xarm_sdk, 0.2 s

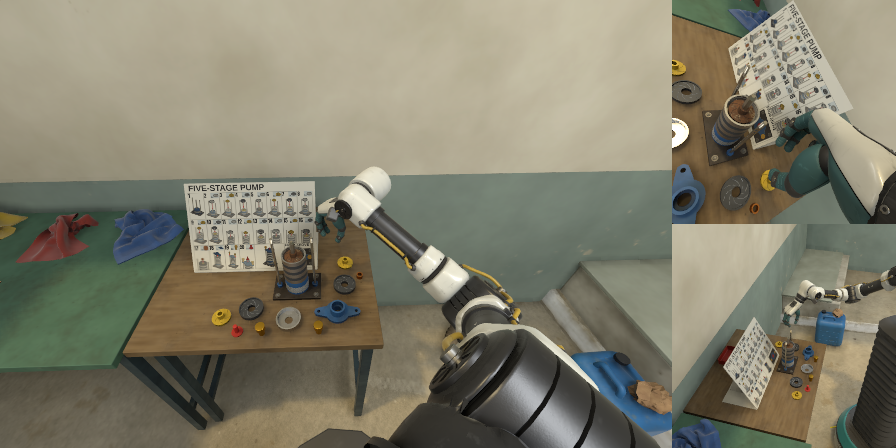R 490 -432 224, 0 0 -100, 99 12 0, 31, tips 15 23 124, 24 69 125, 6 69 125, -10 40 64, -21 39 58. Base. Head -42 41. Camera 53 -63 756, 57 -50 -65, -67 -75 0
arm.set_servo_cartesian([489.9, -432.0, 223.8, 179.9, 0.2, 96.7])
arm.set_gripper_position(275)
arm.move_thumb(15.1, 22.5, 124.0)
arm.move_index(23.9, 68.5, 124.9)
arm.move_middle(6.1, 68.8, 124.8)
arm.move_ring(-10.1, 40.3, 64.4)
arm.move_little(-21.0, 39.3, 58.4)
base.move(0.0, 0.0, 0.0)
head.move(-41.7, 40.6)

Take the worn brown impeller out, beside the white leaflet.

arm.set_servo_cartesian([524.4, -399.3, 253.2, 179.9, 0.1, 94.2])
arm.set_gripper_position(253)
arm.move_thumb(15.1, 23.6, 124.0)
arm.move_index(23.9, 69.5, 124.9)
arm.move_middle(6.1, 68.8, 125.8)
arm.move_ring(-10.1, 40.3, 66.4)
arm.move_little(-21.0, 39.3, 59.4)
base.move(0.0, -0.2, 0.0)
